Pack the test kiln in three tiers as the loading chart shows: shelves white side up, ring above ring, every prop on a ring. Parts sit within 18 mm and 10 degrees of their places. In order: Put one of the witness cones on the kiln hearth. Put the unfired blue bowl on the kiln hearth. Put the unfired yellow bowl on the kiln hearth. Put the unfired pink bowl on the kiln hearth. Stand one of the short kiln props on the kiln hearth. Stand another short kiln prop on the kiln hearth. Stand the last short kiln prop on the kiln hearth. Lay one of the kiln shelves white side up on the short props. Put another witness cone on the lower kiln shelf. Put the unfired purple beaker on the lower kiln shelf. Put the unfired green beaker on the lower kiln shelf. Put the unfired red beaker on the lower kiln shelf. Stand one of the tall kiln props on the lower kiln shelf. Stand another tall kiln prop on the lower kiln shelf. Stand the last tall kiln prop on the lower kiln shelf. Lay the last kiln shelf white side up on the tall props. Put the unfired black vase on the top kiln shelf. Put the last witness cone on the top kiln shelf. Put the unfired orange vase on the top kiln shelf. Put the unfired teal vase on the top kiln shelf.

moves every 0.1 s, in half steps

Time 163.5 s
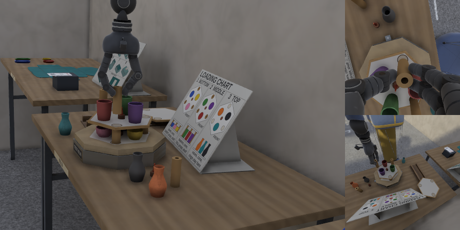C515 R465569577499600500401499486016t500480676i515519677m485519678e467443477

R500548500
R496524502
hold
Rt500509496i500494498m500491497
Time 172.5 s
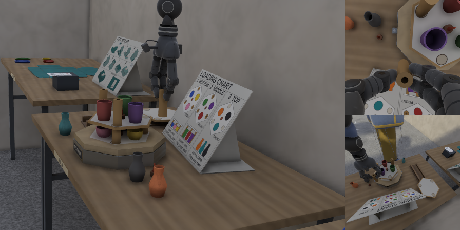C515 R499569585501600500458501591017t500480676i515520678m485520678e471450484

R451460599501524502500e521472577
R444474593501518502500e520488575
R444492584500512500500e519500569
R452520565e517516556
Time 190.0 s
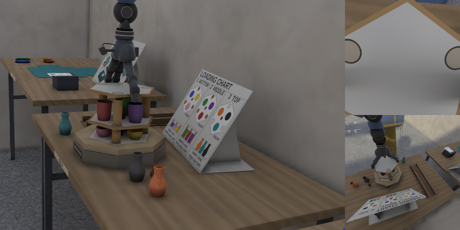C515 R465577598500600500454500589152t500387661i515611664m485611664e476450500

R498500501
R498502501
R498504501
R498504501
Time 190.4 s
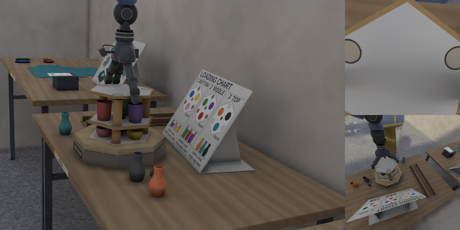C515 R466578598500600500454500589152t500387661i515611664m485611664e476451500

R497504499
R496502500
R496502500
R498494501t500519511i500485508m500485508
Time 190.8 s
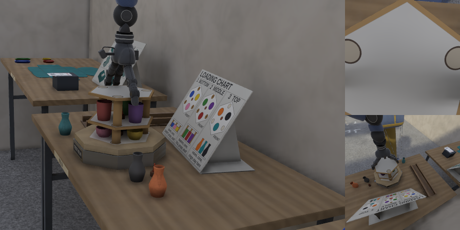C515 R465580598500600500454500589152t500386661i515611664m485611664e476452500

hold
hold
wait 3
R496498500t500509506i500493505m500493505
Rt500500499i500500501m500500501
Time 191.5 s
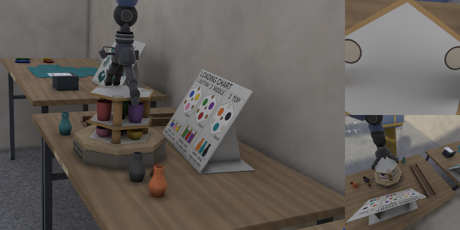C515 R466580598500600500454500589152t500386661i515611664m485611664e476452500

Rt500499499i500501499m500501499
Rt500497497i500502498m500502498
Rt500497497i500503498m500503498
Ri500504498m500504498
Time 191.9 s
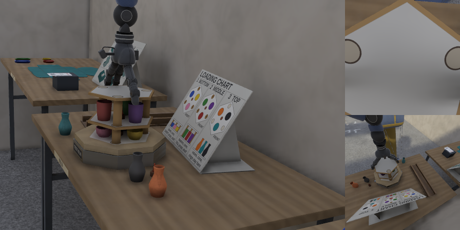C515 R465580598500600500454500589152t500384659i515613663m485614663e476452500

Ri500504498
Ri500503498m500503498
Rt500499500
hold
R498484501
R496462502
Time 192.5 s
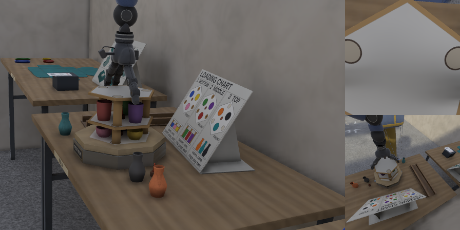C515 R466579598500600500454501589152t500381657i515618661m485618661e476451500

R496442502
R496432502
R498442501e491468487
R499468503
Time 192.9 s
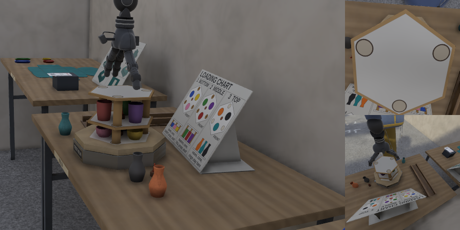C515 R465567598501600500454500589152t500381657i515618661m485618661e474445497

hold
hold
hold
R496480497501500502500t500510509i500491506m500491506
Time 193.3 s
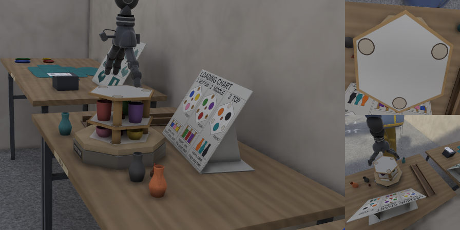C515 R466566598500600500454501589152t500381657i515618661m485618661e474444498

R500464491t500514512i500487509m500487509
R507458479t500515511i500488508m500488508e484472468
R512462462t500515510i500491506m500491506e476454461
R517468449500498500500t500514509i500487509m500487509e472462445
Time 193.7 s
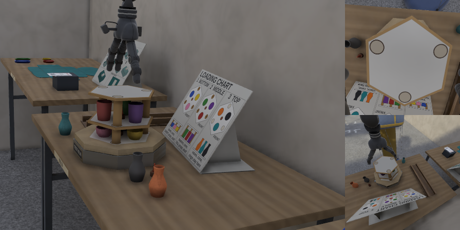C515 R467559593500600500454500589152t500397670i515605669m485605669e471437492

R520476438500496500500i500487508m500487508e472486431
R523486430498494501500t500510504i500487507m500487507
R522494428500490500500t500509501i500486503m500486503
R520502429500486500500i500488501m500488501
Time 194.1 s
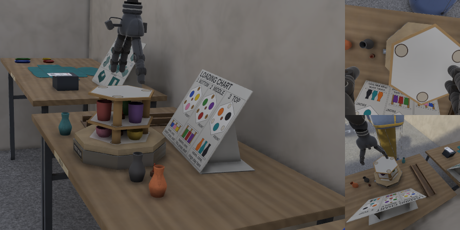C515 R473556580499600501450499586152t500412677i515589678m485589678e465436477

R519506430499484498500t500502499i500487500m500488500e471516434
R520510432497484499500t500501500i500488500m500488500e473516437
R520512432497484499500t500507500i500488500m500488500e472520440
R520520432499482498500t500510500i500488500m500488500e471526443
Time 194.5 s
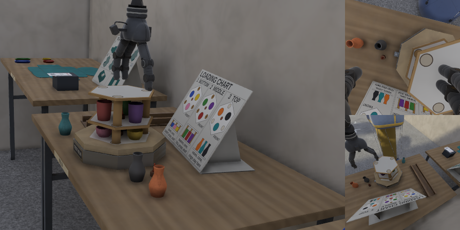C515 R477559565499600500440499580134t500416677i515573678m485573678e459440463

R519526435499482498500t500510500i500488500m500488500e472528445
R518534437500484500500t500509500i500488500m500488500
R516540443500484500500t500509500i500488500m500488500
R513550451499486498500t500509499i500488500m500488500e483546462
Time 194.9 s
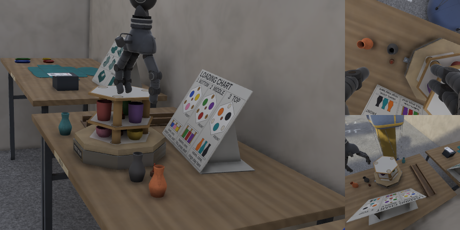C515 R482566551499600501430499572106t500429677i515558678m485558678e453446453

R511556459499488498500t500509499i500488500m500488500
R508562467499492498500t500510500i500488500m500488500
R504566473t500510500i500495500m500495500
R503566483499498498500t500511500i500495500m500495500
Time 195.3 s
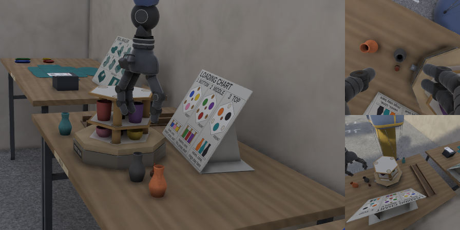C515 R484579544500600500426500567082t500441677i515545678m485545678e452454449

R501566488t500510500m500497500
R499560494t500512500m500497500
R498556496t500503500i500497500m500497500e503542496
R497546499t500509499i500491499m500491499e501548497
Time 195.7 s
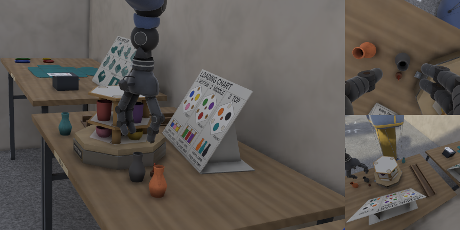C515 R485593542499600500425500567067t500453677i515542678m485542678e454461449

R497538499t500502500i500499500m500499500e501540497
R498520501t500511499i500494499m500494499
Rt500500501i500504501m500504501
hold
